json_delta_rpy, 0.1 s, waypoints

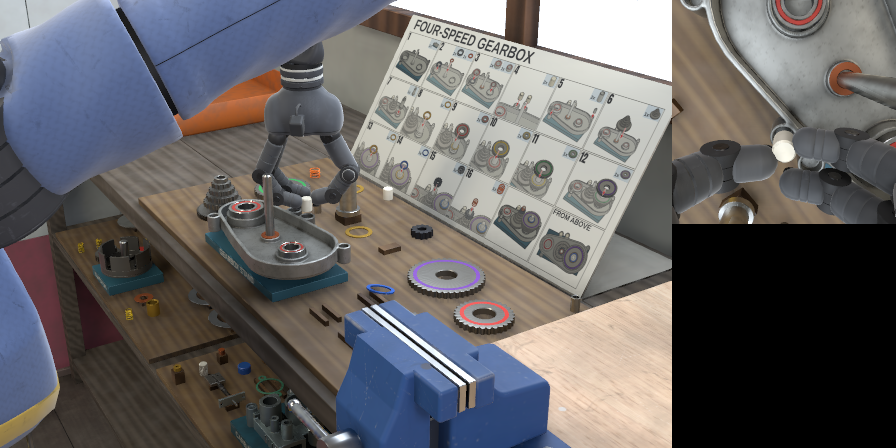R 653 -95 81, 0 0 -100, -50 87 0, 5, tips 0 -16 159, 15 15 160, -15 8 159. Base. Camera -299 -922 597, 71 58 -40, 62 -78 -2

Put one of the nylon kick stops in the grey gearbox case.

{"arm": {"position": {"x": 0.6, "y": 1.3, "z": -12.3}, "rotation": {"roll": 0.1, "pitch": 0.1, "yaw": 0.0}, "grip": 0.00, "thumb": {"thumb_x": 0.0, "thumb_y": 3.2, "thumb_z": -1.8}, "index": {"index_x": 0.0, "index_y": -4.8, "index_z": -1.9}, "middle": {"middle_x": 0.0, "middle_y": -0.1, "middle_z": 0.1}}, "base": {"forward": 0.1, "left": 0.2, "turn_left": 0.0}}
